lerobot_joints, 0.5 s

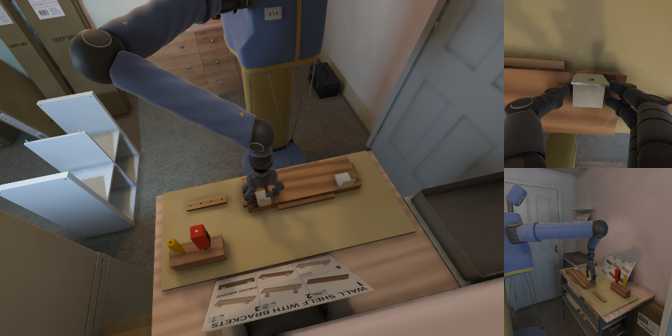R joints 99 41 -122 110 -63 -2 -112, 694 -248 78, 0 0 -100, -2 -100 0, 64, tips 0 -44 177, 15 43 178, -15 42 178. Torso joints 825. Camera 1126 -333 914, -57 7 -82, 23 97 -7
{"j1.pos": 99.4, "j2.pos": 41.2, "j3.pos": -122.3, "j4.pos": 110.1, "j5.pos": -63.1, "j6.pos": -2.5, "j7.pos": -112.3, "grip.pos": 42, "thumb_x.pos": 0.0, "thumb_y.pos": -43.5, "thumb_z.pos": 176.8, "index_x.pos": 15.2, "index_y.pos": 42.7, "index_z.pos": 177.9, "middle_x.pos": -15.2, "middle_y.pos": 42.4, "middle_z.pos": 178.2, "t1.pos": 825.4}

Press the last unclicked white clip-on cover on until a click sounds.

{"j1.pos": 99.4, "j2.pos": 41.2, "j3.pos": -122.3, "j4.pos": 110.1, "j5.pos": -63.1, "j6.pos": -2.5, "j7.pos": -112.3, "grip.pos": 24, "thumb_x.pos": 0.0, "thumb_y.pos": -33.3, "thumb_z.pos": 175.9, "index_x.pos": 15.2, "index_y.pos": 32.4, "index_z.pos": 177.1, "middle_x.pos": -15.2, "middle_y.pos": 33.5, "middle_z.pos": 177.3, "t1.pos": 825.4}
